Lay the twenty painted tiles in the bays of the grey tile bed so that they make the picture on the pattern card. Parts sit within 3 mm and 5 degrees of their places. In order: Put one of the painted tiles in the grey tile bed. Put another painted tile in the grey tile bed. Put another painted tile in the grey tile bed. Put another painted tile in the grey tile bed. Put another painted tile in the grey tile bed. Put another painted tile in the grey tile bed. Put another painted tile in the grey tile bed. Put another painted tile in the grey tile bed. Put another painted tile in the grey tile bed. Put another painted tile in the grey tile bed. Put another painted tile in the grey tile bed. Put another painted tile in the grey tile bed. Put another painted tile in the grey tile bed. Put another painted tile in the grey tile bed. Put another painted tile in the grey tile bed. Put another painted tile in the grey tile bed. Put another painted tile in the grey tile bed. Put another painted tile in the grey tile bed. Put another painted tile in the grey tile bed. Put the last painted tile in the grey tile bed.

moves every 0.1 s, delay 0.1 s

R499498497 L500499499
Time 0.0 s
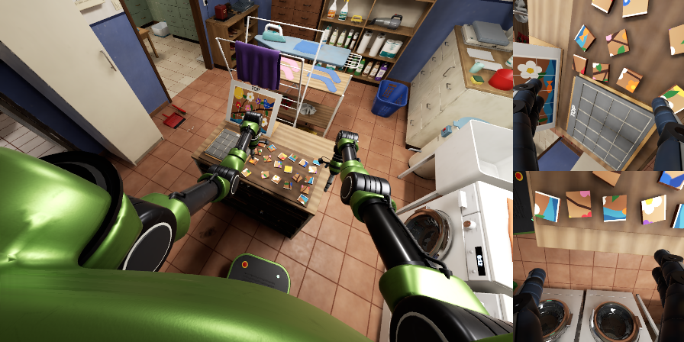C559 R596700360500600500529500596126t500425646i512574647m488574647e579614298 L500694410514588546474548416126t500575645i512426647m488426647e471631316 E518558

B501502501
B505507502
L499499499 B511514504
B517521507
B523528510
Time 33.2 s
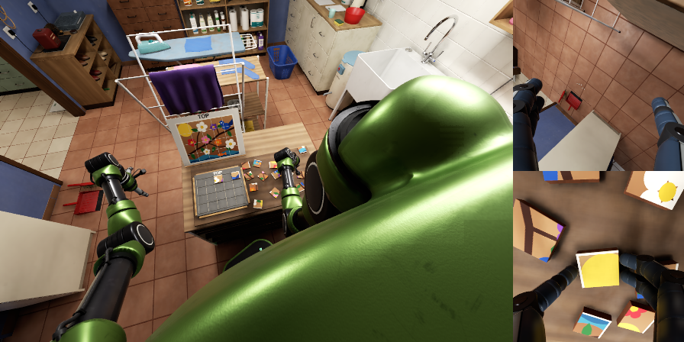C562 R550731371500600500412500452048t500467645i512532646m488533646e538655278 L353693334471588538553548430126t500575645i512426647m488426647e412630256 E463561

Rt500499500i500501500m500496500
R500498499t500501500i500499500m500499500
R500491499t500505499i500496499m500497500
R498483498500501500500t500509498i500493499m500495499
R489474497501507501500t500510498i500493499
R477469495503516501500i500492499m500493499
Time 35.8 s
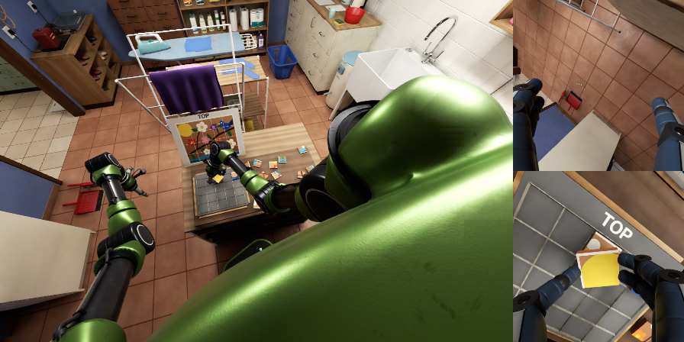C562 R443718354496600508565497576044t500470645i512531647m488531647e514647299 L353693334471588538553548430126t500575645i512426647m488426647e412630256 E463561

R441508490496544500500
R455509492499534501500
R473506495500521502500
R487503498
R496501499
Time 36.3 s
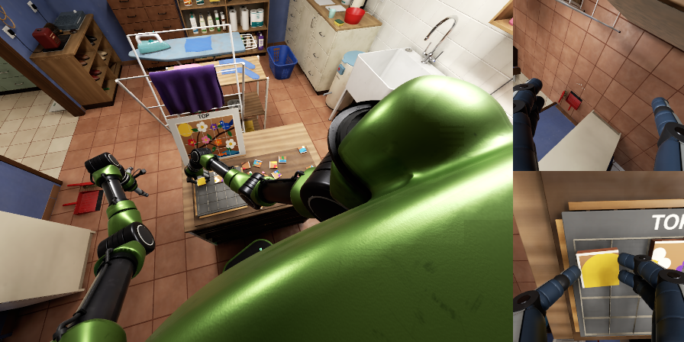C562 R420722350501600499596499529044t500470645i512531647m488531647e501641303 L353693334471588538553548430126t500575645i512426647m488426647e413630256 E463561

R499500500501502501500
R500499499
R501499499
hold
R502502500500500499500
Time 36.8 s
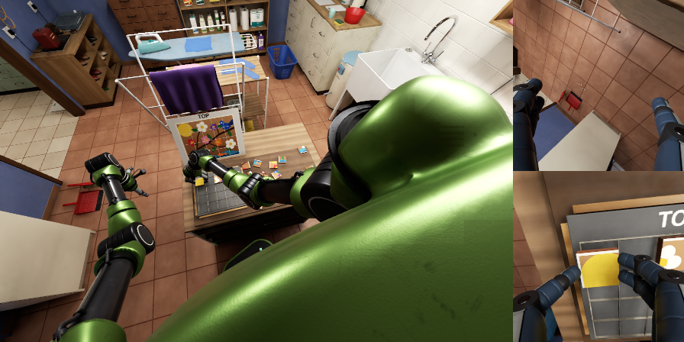C562 R419722350500600500597500525044t500470645i512531647m488531647e501641302 L353693334471588538553548430126t500575645i512426647m488426647e413630256 E463561

R502509501500500498500
R502512502501500497500
R501512501
R501508500
R501504499500500500500
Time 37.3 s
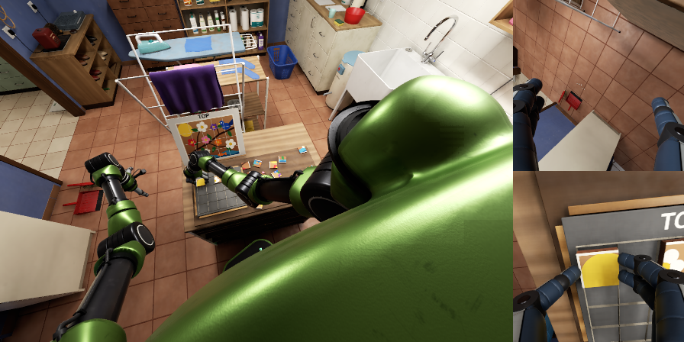C562 R419725351502600501597498524044t500470645i512531647m488531647e499640304 L353693334471588538553548430126t500575645i512426647m488426647e413630256 E463561

hold
hold
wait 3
R502499500
hold
hold
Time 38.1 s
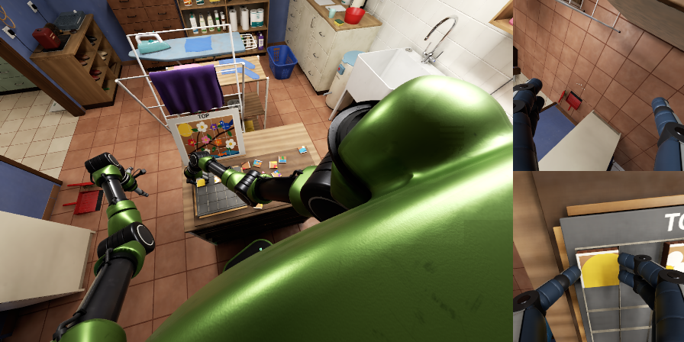C562 R419727351502600500597498525044t500470645i512531647m488531647e498639304 L353693334471588538553548430126t500575645i512426647m488426647e413630256 E463561

Rt500504499i500496499m500496499
Rt500501500i500500501m500500501
Rt500498500i500502500m500502500
R501497499t500497500i500503500m500503500
R501491499t500496500i500504500m500504500
R503484500t500492500i500507500m500508500
R512480503500503500500t500491500i500508500m500508500
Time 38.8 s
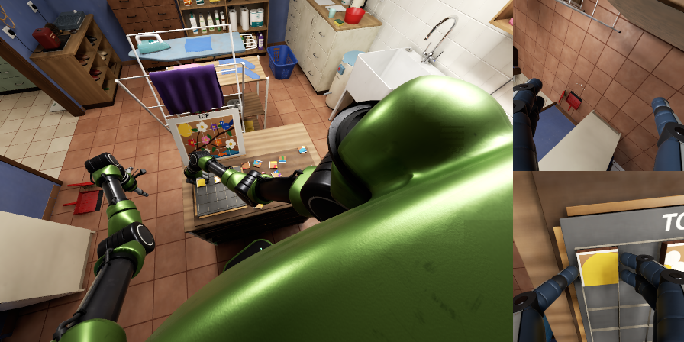C562 R419725351502600500597498524051t500466645i512534647m488534647e499639304 L353693334471588538553548430126t500575645i512426647m488426647e413630256 E463561

R525481508500506500500
R542485515500511500500
R557489522500515500500
R568494526500519500500
R574497529500520500500
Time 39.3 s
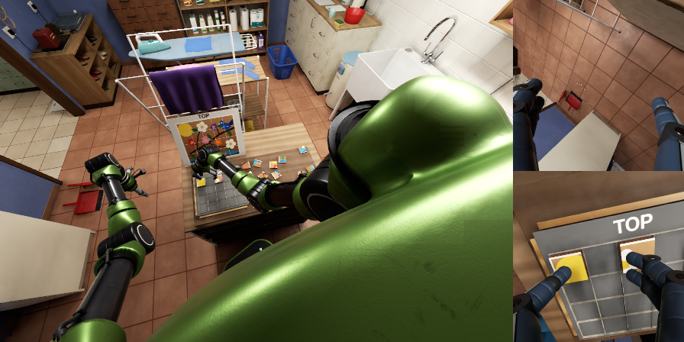C562 R433719356502600500599498512066t500458645i512541647m488541647e509645300 L353693334471588538553548430126t500575645i512426647m488426647e413630256 E463561

R576499530500521500500
R576499530500521500500
R576500529500521500500
R576500529500521500500
R577500529500521499500
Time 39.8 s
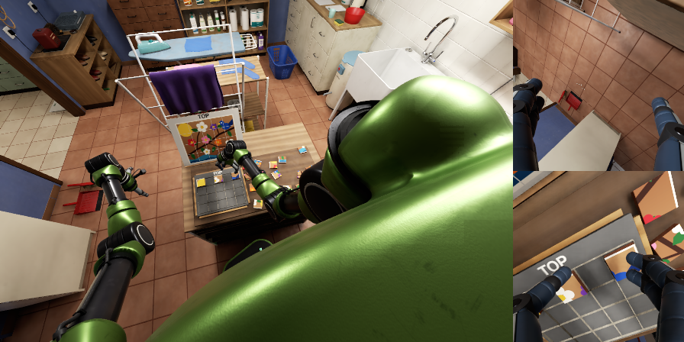C562 R463719369501600499598499482066t500458645i512541647m488541647e524651294 L353693334471588538553548430126t500575645i512426647m488426647e412630256 E463561

R577499530501521499500
R577499530501521499500
R576499530501521500500
R576500529500521500500
R576500529500521499500
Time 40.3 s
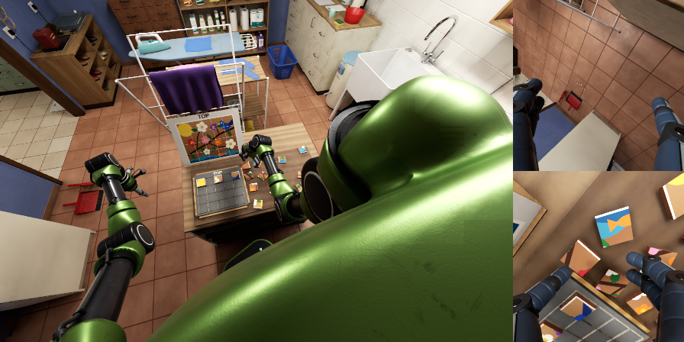C562 R494719382500600499589500454066t500458645i512541647m488541647e533652291 L353693334471588538553548430126t500575645i512426647m488426647e412630256 E463561

R577499530500521499500
R577499530501521499500
R577499530501521499500
R576499530501521499500
R576499529500521499500
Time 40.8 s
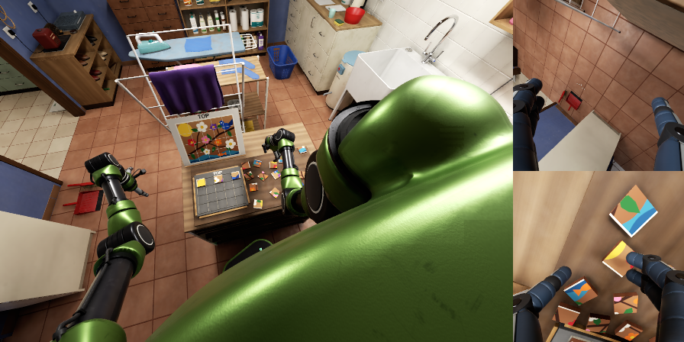C562 R525719395500600499571500430066t500458645i512541647m488541647e538652296 L353693334471588538553548430126t500575645i512426647m488426647e412630256 E463561

R576499530500521499500
R576500530501521500500
R576502529501521500500
R574505528501520499500
R570508526501519499500
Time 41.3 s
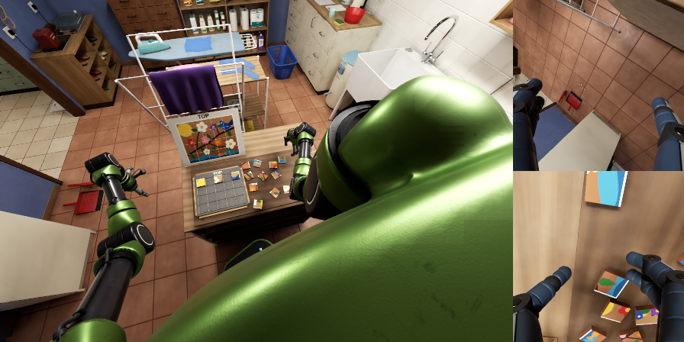C562 R556720408499600499547500412066t500458645i512541647m488541647e546647308 L353693334471588538553548430126t500575645i512426647m488426647e412630256 E463561

R558514522501516499500
R545517517501513499500
R527513509
R513506503500504499500
R503501500
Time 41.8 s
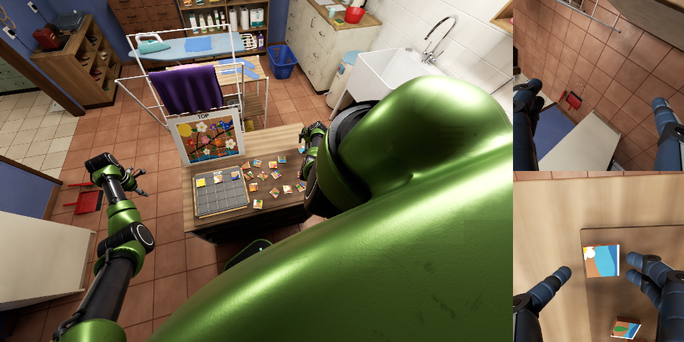C562 R576725416500600500529500404066t500458645i512541647m488541647e555638322 L353693334471588538553548430126t500575645i512426647m488426647e412630255 E463561

hold
hold
hold
R499499496501500500500
R498500494
R498507493
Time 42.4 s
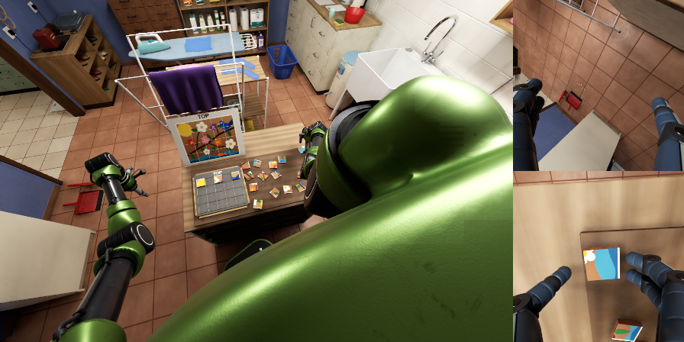C562 R577726416500600500529500404066t500458645i512541647m488541647e556637323 L353693334471588538553548430126t500575645i512426647m488426647e412630256 E463561

R498512495
R499514497
R500511499
R500506499
hold
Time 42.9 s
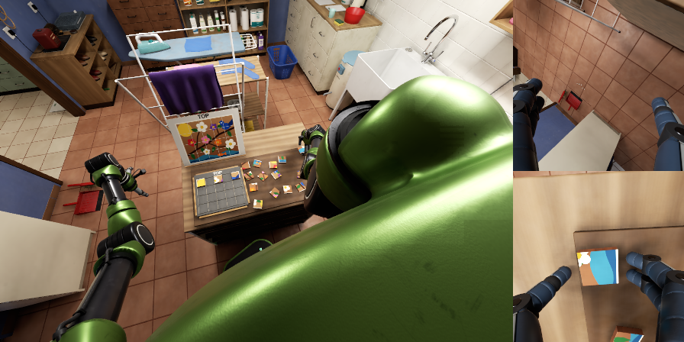C562 R576730415500600500529500404066t500458645i512541647m488541647e556637324 L353693334471588538553548430126t500575645i512426647m488426647e412630256 E463561

hold
hold
Rt500505501i500495500m500495500
R500500498501501500500
Rt500505500m500495500
R499499499501500500500t500505500i500495500m500495500
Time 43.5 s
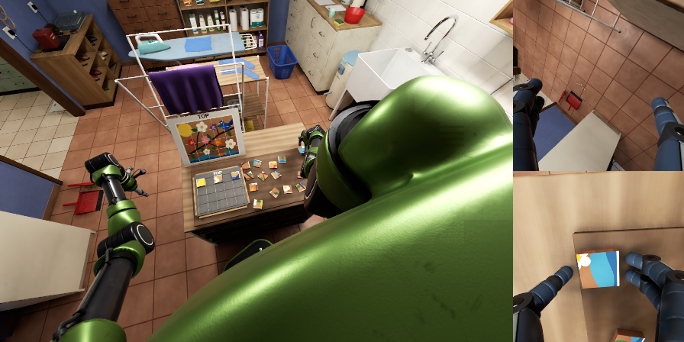C562 R576731415500600500528500404061t500461646i512541647m488539647e556637324 L353693334471588538553548430126t500575645i512426647m488426647e412630256 E463561

Rt500505500i500495500m500495500
Rt500505500i500495500m500495500
Rt500505500i500495500m500495500
Rt500506500i500495500m500495500
R500500499t500506500i500495500m500495500
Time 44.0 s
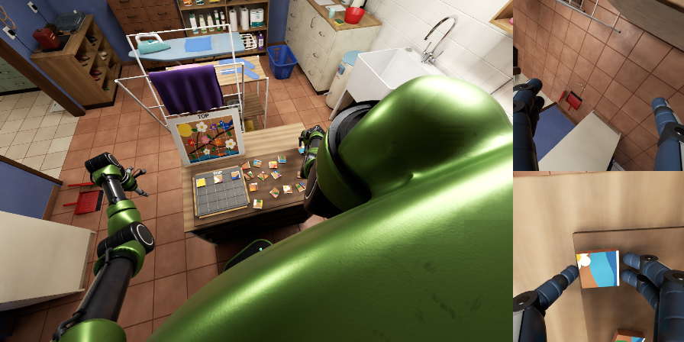C562 R576731415500600500528500404051t500468646i512537647m488535647e556637324 L353693334471588538553548430126t500575645i512426647m488426647e412630256 E463561

R500498499t500506500i500495500m500494500
R500492499t500500499i500494500m500499500
R498483498500498500500i500494499
R493473494500491500500t500505499i500498499m500497499
R484468487500480500500t500510498i500498499m500495499
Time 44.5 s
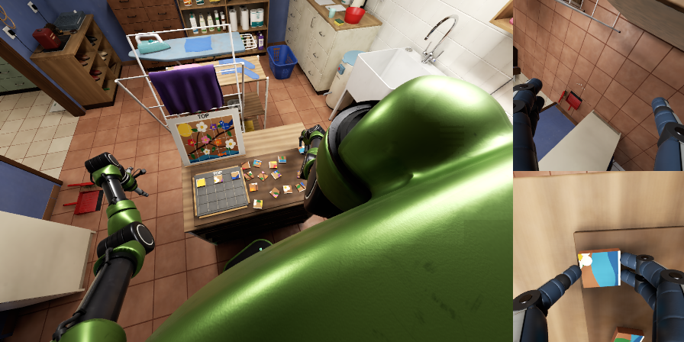C562 R576729415500600500529500404046t500470646i512533647m488533647e556638322 L353693334471588538553548430126t500575645i512426647m488426647e412630256 E463561

R473472478500465500500t500513497i500496499m500493498
R464479472500453500500i500493499m500492498
R456488468500443500500m500491498
R452494466500437500500t500509498
R451498464500435500500
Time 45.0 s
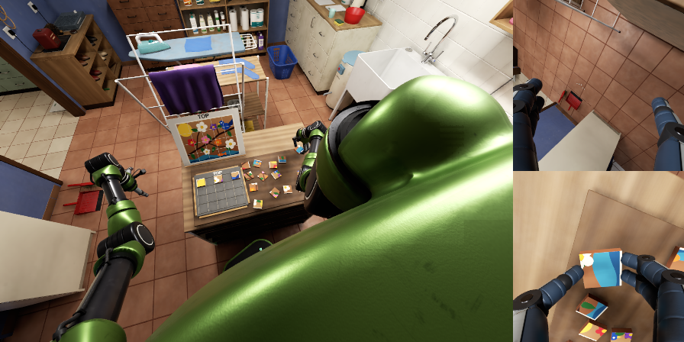C562 R566719407501600501570500428044t500474645i512534647m488534647e552644314 L353693334471588538553548430126t500575645i512426647m488426647e412630256 E463561

R450499463500434500500
R450496462505434497500
R449494461511434494500
R449492460516434492500
R449491460518434490500
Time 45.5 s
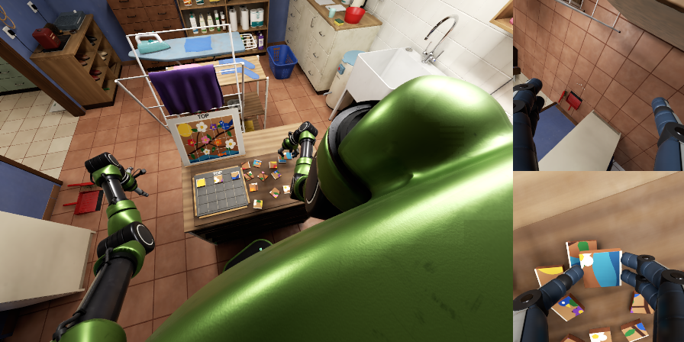C562 R546718392503600507599496512044t500473645i512534647m488534647e545648306 L353693334471588538553548430126t500575645i512426647m488426647e412630255 E463561

R449491460517435489500
R450492461517436487500
R450494462515437486500
R451495462514437486500
R451496462510437485500
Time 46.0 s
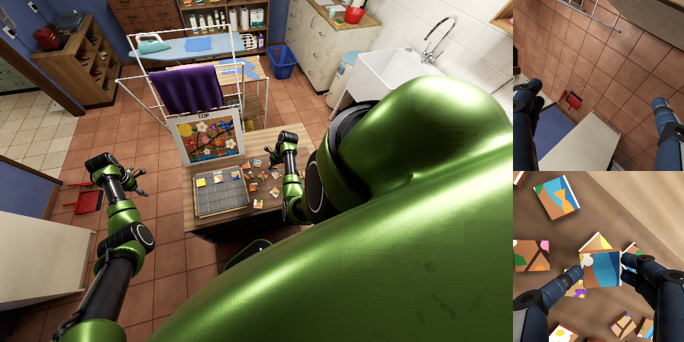C562 R525715378499594534549470582044t500473645i512534647m488534647e538654286 L353693334471588538553548430126t500575645i512426647m488426647e412630256 E463561

R452498462507437485500
R452499463505438484500
R452500464505438484500
R452500464504438484500
R452501464503438484500
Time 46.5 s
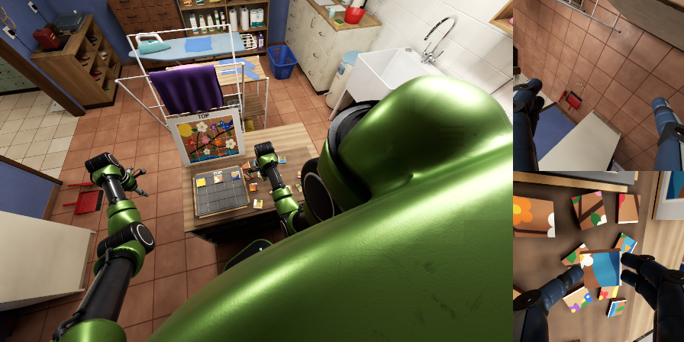C562 R505715363485591539461459582044t500473645i512534647m488534647e538655275 L353693334471588538553548430126t500575645i512426647m488426647e412630256 E463561

R451501464503438484500
R451502464503438484500
R451504465500437483500
R451506465496436480500
R450507466494436479500
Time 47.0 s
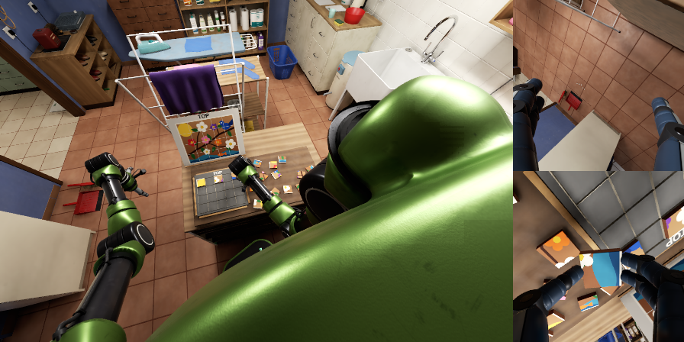C562 R485716348478594526405473517044t500473645i512534647m488534647e538655272 L353693334471588538553548430126t500575645i512426647m488426647e412630256 E463561

R452507467494439479500
R466505476495456485500
R482502486
R495500494499491498500
hold
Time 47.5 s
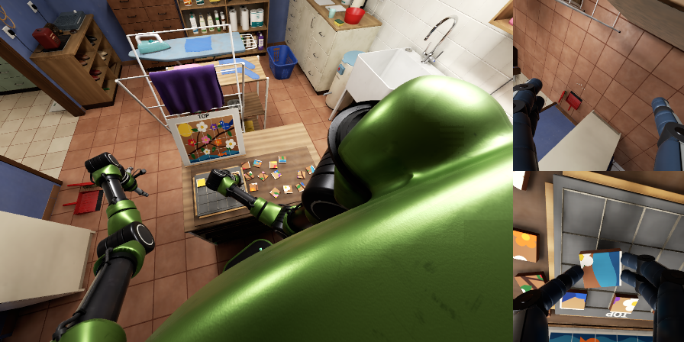C562 R469718336492599506415496448044t500473645i512534647m488534647e532654277 L353693334471588538553548430126t500575645i512426647m488426647e413630256 E463561

hold
hold
R485501491497480495500
R468502481496459490500
R455502471497442490500
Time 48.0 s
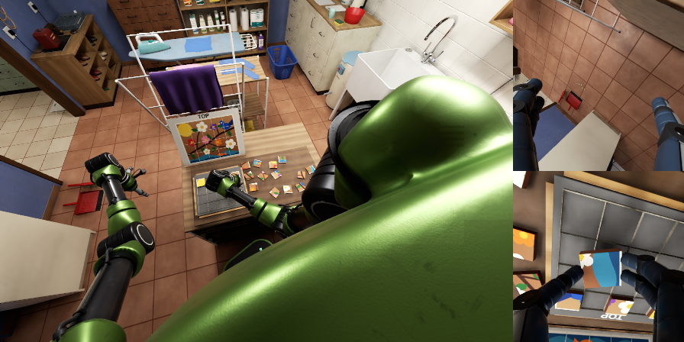C562 R468718335492600505418496443044t500473645i512534647m488534647e531654277 L353693334471588538553548430126t500575645i512426647m488426647e412630256 E463561

R452502466499437494500
R453503465500437498500
R456504466500440500500
R463507472500449501500
R472509478500461501500
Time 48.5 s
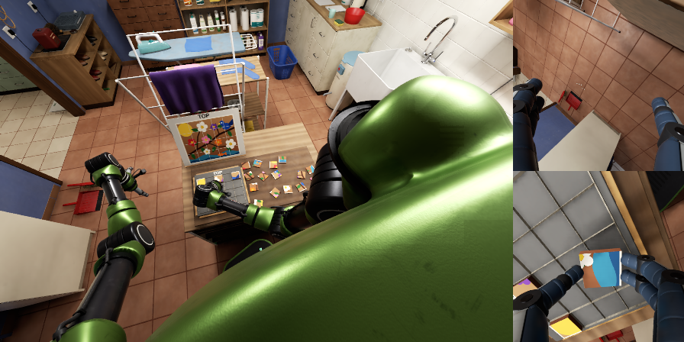C562 R449720323501600500488500401044t500473645i512534647m488534647e528654276 L353693334471588538553548430126t500575645i512426647m488426647e413630256 E463561

R483507487500476501500
R492504493
hold
R501500499500499501500
R501499499
